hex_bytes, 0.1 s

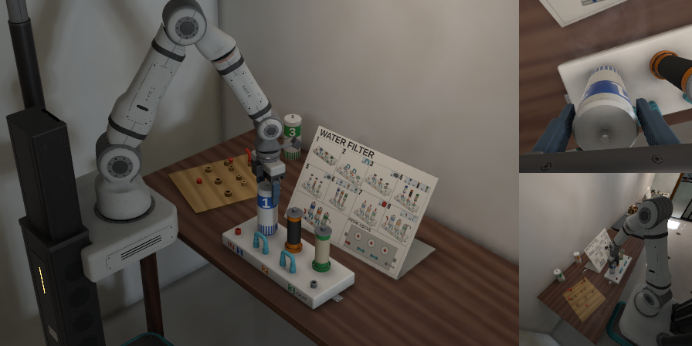R 19 1207 1785, 0 100 0, 50 0 -86, 67. Base. Camera 1375, 0 54 84, 100 0 0

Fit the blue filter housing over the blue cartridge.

8008008008058015815CA800800800
